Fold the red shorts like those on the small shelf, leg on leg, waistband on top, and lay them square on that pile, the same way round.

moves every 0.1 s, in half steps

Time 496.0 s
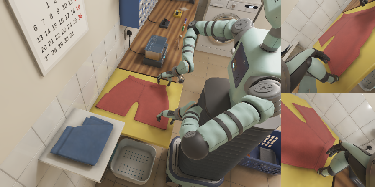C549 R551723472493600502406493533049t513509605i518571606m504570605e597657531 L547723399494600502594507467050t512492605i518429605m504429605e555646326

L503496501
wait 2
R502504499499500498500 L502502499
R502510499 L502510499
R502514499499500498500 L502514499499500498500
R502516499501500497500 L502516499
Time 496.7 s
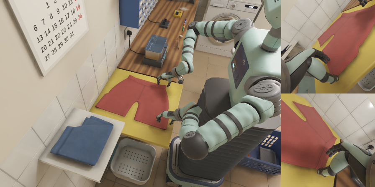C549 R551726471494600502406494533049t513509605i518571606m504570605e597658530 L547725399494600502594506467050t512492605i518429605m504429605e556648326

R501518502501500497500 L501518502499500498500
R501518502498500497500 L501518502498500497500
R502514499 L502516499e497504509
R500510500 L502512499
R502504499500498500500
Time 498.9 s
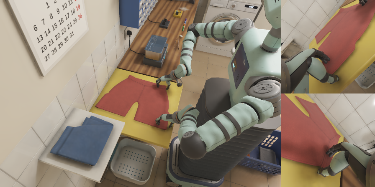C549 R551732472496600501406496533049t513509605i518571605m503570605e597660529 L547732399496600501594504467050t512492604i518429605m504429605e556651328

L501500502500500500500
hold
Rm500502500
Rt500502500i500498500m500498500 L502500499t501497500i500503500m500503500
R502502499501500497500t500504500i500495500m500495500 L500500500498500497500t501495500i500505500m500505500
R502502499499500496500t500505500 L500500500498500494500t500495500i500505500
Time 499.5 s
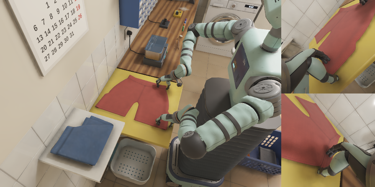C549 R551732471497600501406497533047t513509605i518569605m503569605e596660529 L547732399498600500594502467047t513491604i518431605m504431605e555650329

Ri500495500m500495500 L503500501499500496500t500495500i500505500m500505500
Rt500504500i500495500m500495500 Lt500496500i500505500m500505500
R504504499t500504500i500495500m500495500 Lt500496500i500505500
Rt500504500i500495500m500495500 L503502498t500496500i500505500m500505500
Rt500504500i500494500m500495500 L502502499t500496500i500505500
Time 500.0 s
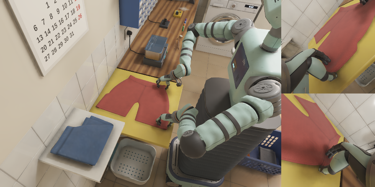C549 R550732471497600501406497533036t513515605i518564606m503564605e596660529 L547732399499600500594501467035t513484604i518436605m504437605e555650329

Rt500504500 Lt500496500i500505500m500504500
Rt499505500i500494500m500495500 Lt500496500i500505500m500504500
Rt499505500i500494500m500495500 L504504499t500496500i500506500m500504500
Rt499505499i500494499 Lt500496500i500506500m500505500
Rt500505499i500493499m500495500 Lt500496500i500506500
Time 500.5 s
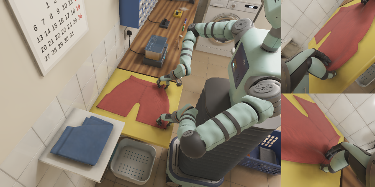C549 R550732471497600501406497533026t513520605i518559606m504559605e596660529 L547732399499600500594501467026t513480605i518441606m504441605e555650329

Rt500505500i500494500m500495500 L503502498t500496500i500507500m500505500
Rm500496500 Lt500496500i500507500m500505500
Rt500503500i500495500m500496500 Lt499496500i500508499m500505500
Rt499505500i500493500m500495500 Lt499496500i500503499m500505500
Lt500495500m500505500
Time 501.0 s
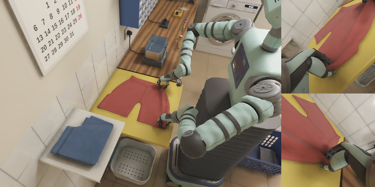C549 R550732471497600501406497533015t513525605i518553606m504552605e596660529 L547732399499600500594501467013t513474605i518448606m504448605e555650329

Rt499505499i500499499m500495500 Lt500495500m500505500
Rt500506499m500495500 L503502498499500498500t500494500m500503500
Rm500495500 Lt500493500m499500500
Rm500501500 Lt500492499
Rt500504500i500502501m500501500 L502502499t501491499
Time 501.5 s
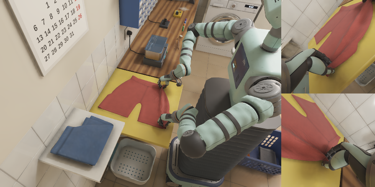C549 R550732471498600501405497533007t513530604i518551605m504549605e596659529 L547732399500600500594500467008t512469606i518448605m503450605e555650329

Rt500505500 Lt502489497i499505499m500503499
Lt503476489i499515495m501509497
Rt500506499 Lt505465478i499524489m501514494
Rt500507499 Lt505463475i499525487m501515493
Rt500509497i500495499m500498499
Rt502524489i499485495m500492497
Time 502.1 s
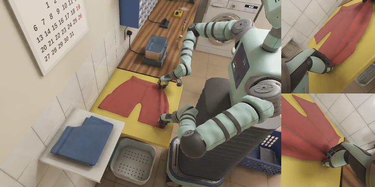C549 R551732471498600501405498533006t513533605i518552605m504550605e596659529 L547732399500600500594500467000t513463604i517451605m504451605e555650329

Rt505536478i499476489m500487494
Rt505538474i499474486m501486493
Rt505537475
R504504502
R504500502i499475487 L503496501
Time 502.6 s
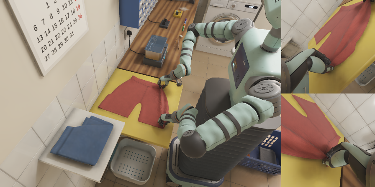C549 R551732471498600501405498533001t514536604i517550605m506550605e596659529 L547732399500600500594500467000t514463604i517450605m504452605e555650329

R504496502 L503488501499500498500
R503490501499500498500 L502482499
R504486499498502497500t504536475 L502476499
R507484500 L504472499501500497500
R507482500501500497500 L504472499
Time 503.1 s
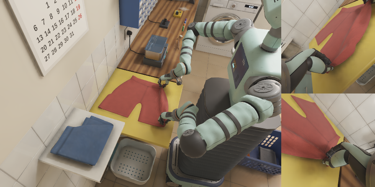C549 R551729471500600500406500533001t515536604i518550605m507550605e596658530 L547727399502600500594498467000t513463604i517450605m504452605e555647328

R506480498499500496500 L503470501499500498500
R504478499 L500466500498500497500
R506478498498500497500 L500464500e493468500
R508478497499500496500 L503464501499500498500e493468500
R508478497499500496500 L503462501498500497500
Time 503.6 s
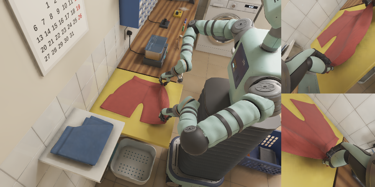C549 R553724471503600499406504533001t515536604i518550605m507550605e596655531 L548718399504600499594496467000t513463604i517451605m504452605e553639327

R509476499499500496500 L502460499
R507476500499500496500 L502460499499500496500
R508476497497500495500 L500460500498500494500
R508476497497500492500 L499460503497500492500
R509478499498500494500 L499460503498500494500
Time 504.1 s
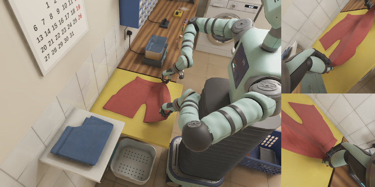C549 R554718470509600497406509533001t515536604i518550605m507550605e595651532 L547708399509600497594491467000t513463604i517451605m504452605e553631326

R509478499498500494500 L498460501497500495500
R509478499498500494500 L497462502497500495500
R508480497498500494500e494480502 L497464502498500494500
R509480496498500494500e494480502 L496466501498500494500
R511482498e498486504 L496468501
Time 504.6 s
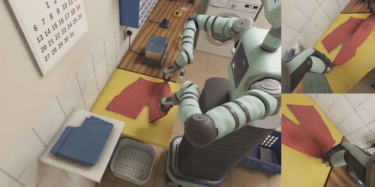C549 R557713470514599495407515533001t515536604i518550605m507549605e594646533 L546698400514599495593485467000t513463604i517451605m504452605e553622326

R509484499498500497500 L497470502498500497500
R506486498498500497500 L499472503
R504488499498500497500 L500476500499500496500
R504492499 L500486500
hold
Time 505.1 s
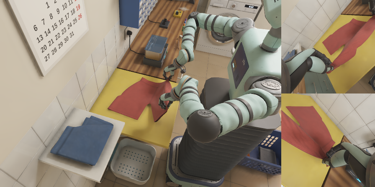C549 R558710470517598494407518533001t515536604i518550605m507549605e594644534 L545692400517598494593482467000t513463604i517451605m504452605e554617326

hold
hold
hold
hold
hold
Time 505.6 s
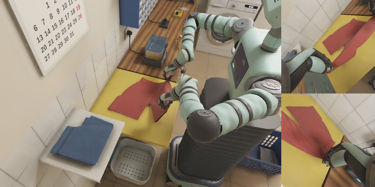C549 R558710470517598494407518533001t515536604i518550605m507549605e594644534 L545692400517598494593482467000t513463604i517451605m504452605e553617326

R498496501 L494496502e498494508
R494496502 L485496506
R492498503501500497500 L477496509
R491498504499502496500 L475496510499500498500
R488498503 L473494511
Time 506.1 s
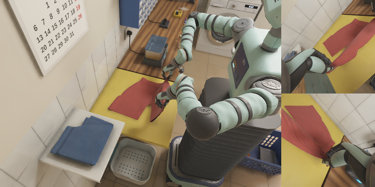C549 R556710470519598494408520533001t515536604i518550605m507549605e594643534 L540692402518598494593481467000t513463604i517451605m504452605e553616328

R488498503499500498500 L472494512499502498500
R488498503498500497500 L470496513
R486498505498502497500 L467496515
R486498505499502496500 L464496515499500498500
R485498506 L462496516499502498500
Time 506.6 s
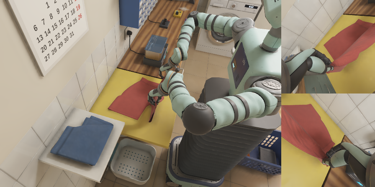C549 R552711471522597492409523534001t515536604i518550605m507549605e593643533 L531692406520598492592479467000t513463604i517451605m504452605e551616332

R483500507498502497500 L462496516499502498500
R483500507498502497500 L462496516501502497500
R483500507499500496500 L461496517
R483500507499502496500 L458498516499500498500
R481502508498502497500 L458500516
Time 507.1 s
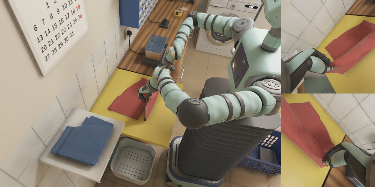C549 R546711473526596491410527535001t515536604i518550605m507549605e592643532 L519692411522597491591476465000t513463604i517451605m504452605e548618338

R480504509 L459504518
R480504509499500498500 L457510519501502502500
R478506507498500497500 L456516518
R478508507498502497500 L456520518
R480510509 L457524519
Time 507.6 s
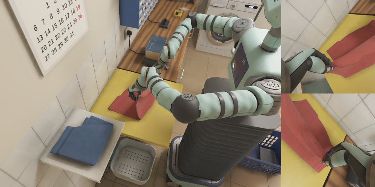C549 R540714476529595489412531535001t515536604i518550605m507549605e591644531 L507696416523597491590476464000t513463604i517451605m504452605e546623346

R480512509501500497500 L459528518
R480512509501500497500 L461530517499502503500
R481510508499502498500 L464530515
R484510508499502498500 L466528514
R486510507499500498500 L468528514501500502500
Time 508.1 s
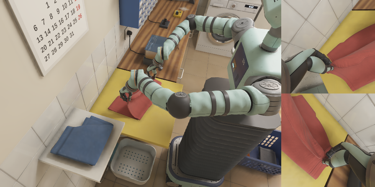C549 R534718478531594488413533536001t515536604i518550605m507549605e589646528 L495705421522597490590476464000t513463604i517451605m504452605e544632356

R486510505499500498500 L470526513
R486508505499500498500 L473526511502500503500
R489508505 L475528510
R491508504499502498500 L478528510501502504500
R491508504 L480526509
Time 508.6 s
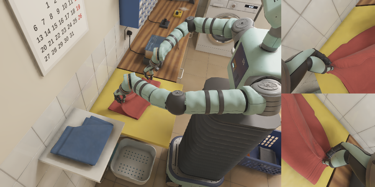C549 R530721480533593487414536536001t515536604i518550605m507549605e588648526 L487713424521597491590477463000t513463604i517451605m504452605e545641366

R492508503 L481524508
R492508503500500500500 L485526506502500503500
R494506502 L487524506
R496506501499500498500 L486520505
R497506502 L489518505
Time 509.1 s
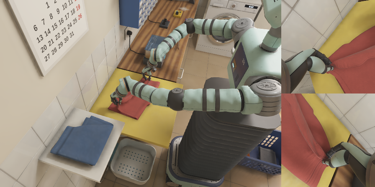C549 R527724481534593486414537536001t515536604i518550605m507549605e587650524 L481721426520598492590479462000t514463604i517451605m504452605e549648377

R497504502 L494514502499500503500
L500506500
L503500498
hold
R502496499
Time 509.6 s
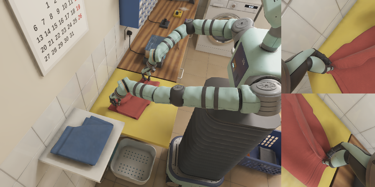C549 R527725481534593486414537536001t515536604i518550605m507549605e587651524 L480724427519598492590480462000t514463604i517451605m504452605e551651383

hold
hold
hold
R502500499501500497500 L505498497501500502500
R499502498 L503502498502500503500
R497504499498500497500 L503504498502500503500
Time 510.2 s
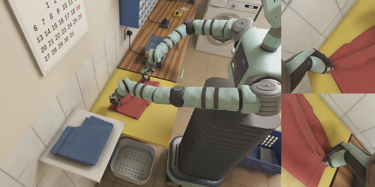C549 R526726481535593486415538536001t515536604i518550605m507549605e587651523 L480724427518598492591481462000t514463604i517451605m504452605e551651383

R497506499 L503506498503500505500
R497504499498500497500 L503506498
R498502501 L503504498502500503500
hold
R502498499
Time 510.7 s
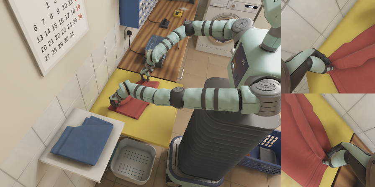C549 R525727482538591484416541535001t515536604i518550605m507549605e586652522 L479727427515599494591484462000t514463604i517451605m504452605e552653382

hold
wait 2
Rt504536476i498476488m497487494
Rt502524486i499486493m497494496 Lt503477486i500514493m500505496
Rt499495499i499505500m498510501 Lt500505499i500495500m499489500
Rt498474500i500519500m500520501 Lt499527501i500481501m499482501
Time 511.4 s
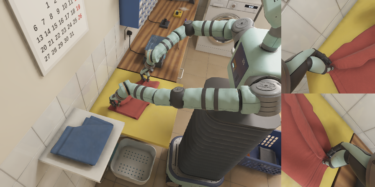C549 R525727482537591484416541535003t514536604i518551605m504551604e586652522 L479727427515599494591484462001t514463604i518450604m504450604e552653382

Rt498470501i500521501m500521501 Lt499531501i499478501m500481501
Rt499475500i500517500 Li500483500m500486500
Rt500490500i500506500m500505500 Lt500511499i500494500
Lt500502500i500499500
Ri500499500
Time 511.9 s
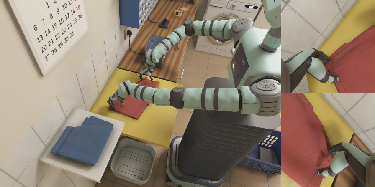C549 R525727482537591484416541535052t513507605i518572605m504571605e586652522 L479727427515599494591484462051t513493605i518429606m504429605e552653382

Rt500501500
hold
hold
hold
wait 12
R491490501502500503500 L502492499501500504500
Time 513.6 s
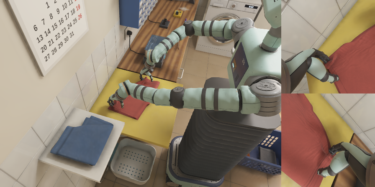C549 R525727482537592485416540535050t513508605i518571605m504571605e586652522 L479727427514599494591485462050t513492605i518429605m504429605e552653382

R482484505503500508500 L496488501502500506500
R480482506504500509500 L494486502503500508500
R480482506505500511500 L495486503504500509500
R482480505505500511500 L494482502504500509500
R488478503505498511500 L494480502504500509500
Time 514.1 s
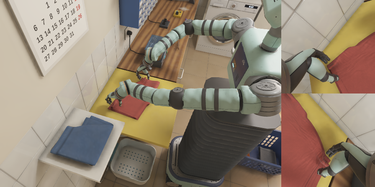C549 R519723484529595488412531537050t513508605i518571605m504571605e585650522 L476723429506600497592493462050t513492605i518429605m504429605e550651380

R492478503504496509500 L494478499504500509500
R495478503504496509500 L497476499505500511500
R497474502502490511500 L501474497505500511500e486474473
R498472501501486509500 L503472498505500511500
R500470500503484508500 L508466497503498508500
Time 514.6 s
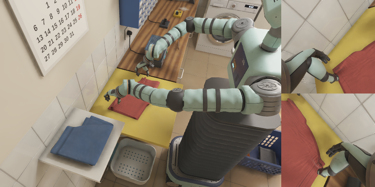C549 R517717485521598493407522529050t513508605i518571605m504571605e587648525 L474717429496600501592504462050t513492605i518429605m504429605e547645373

R502470499503482508500 L509460496502498503500
R503472501503482508500 L512456492501500502500
R502474499503484508500 L516452492501500502500
R502478499502482506500 L519452489501498502500
R503484498499480506500 L518452488501498502500
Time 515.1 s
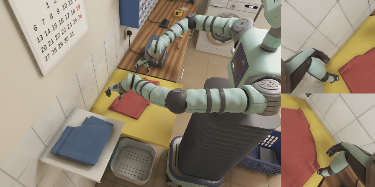C549 R517711485515599498402515513050t513508605i518571605m504571605e589645529 L477706427494600502593507463050t513492605i518429605m504429605e544636364

R504488499499478506500 L520454487
R506488498501478504500 L524458486500498500500
R508488497501476504500 L531462481499498498500e500464471
R511490498498476504500 L536462475499498496500
R513492498498476504500 L542464469499496496500
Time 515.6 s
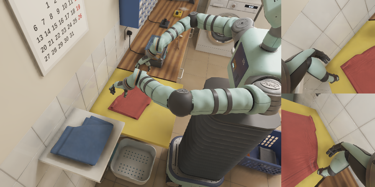C549 R518709485511599500401511490050t513508605i518571605m504571605e593644532 L485695422495600502594506465050t513492605i518429605m504429605e544626354

R515492497499476503500 L547464466498496497500
R515492497499476503500 L550466464498498497500
R514492495499476506500e510490510 L552468462499498496500
R515492497499476506500e510490510 L551472461498496494500
R515494497499476503500 L551474461498496494500
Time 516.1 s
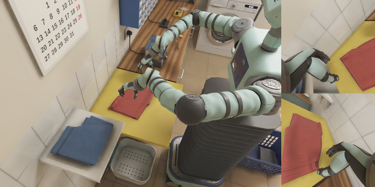C549 R521707485506600502406507468050t513508605i518571605m504571605e596642536 L498687412497600501595503468050t513492605i518429605m504429605e547617340

R513494498499476503500 L549478465
R513494498498476504500 L547482466498498497500
R513496498498476504500 L544484468
R513496498499476503500 L540486470
R512496497499476503500 L539488469e517482472
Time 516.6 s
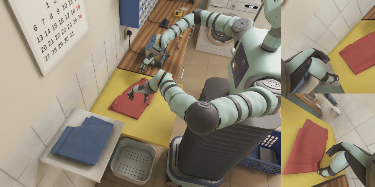C549 R524707484503600502414504448050t513508605i518571605m504571605e599641538 L509683404499600500595501470050t513492605i518429605m504429605e552612330

R511498498498478501500 L537488470
R511500498500478500500 L537488473
R511500498500478500500 L535488474
R511500498498478501500 L534490475
R512500499498478501500 L534492475
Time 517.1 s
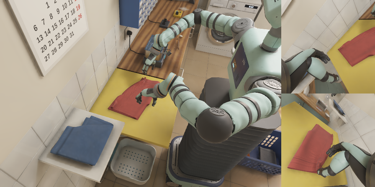C549 R527708484502600501429502430050t513508605i518571605m504571605e600642539 L520680396499600500595501470050t513492605i518429605m504429605e558609322

R511500498498478501500 L532492476
R509502499498476501500 L529492478
R509504499500476500500 L527494479
R511502498500478500500 L525496480
R509504499500478500500 L524496482
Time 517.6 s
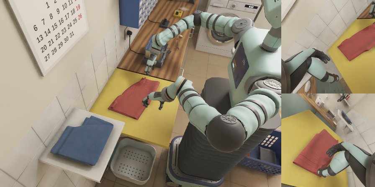C549 R529709484501600501446501416050t513508605i518571605m504571605e601644538 L527679390499600500595501470050t513492605i518429605m504429605e563608315

R509504499498478501500 L522496483
R509504499498478501500 L520496484
R511506498498478501500 L517498486
L512498492
R502498499500496500500
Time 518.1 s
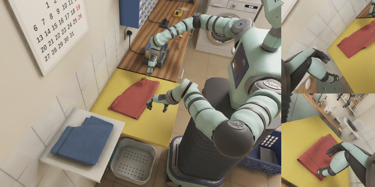C549 R530711483500600499461500408050t513508605i518571605m504571605e600648537 L531679387499600500595501470050t513492605i518429605m504429605e566608311

R502498499
hold
R503498501
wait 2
R504498502
hold
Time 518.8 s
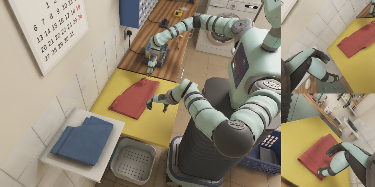C549 R531711484500600500461500408050t513508605i518571605m504571605e600648537 L531679387499600500595501470050t513492605i518429605m504429605e566607312

hold
hold
R499504498t500496500i500504500m500504500
R496510498
R496516498i500503500
R496518498498500501500
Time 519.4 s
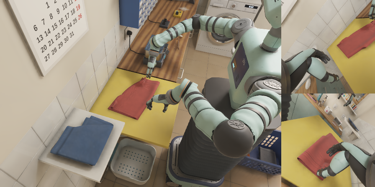C549 R530714483500600500461500408057t513505605i518574605m504574605e600650536 L531679387499600500595501470050t513492605i518429605m504429605e566607312

R497522499
R496524498498500501500
R496526498497500502500
R497526499
R499526498499498503500
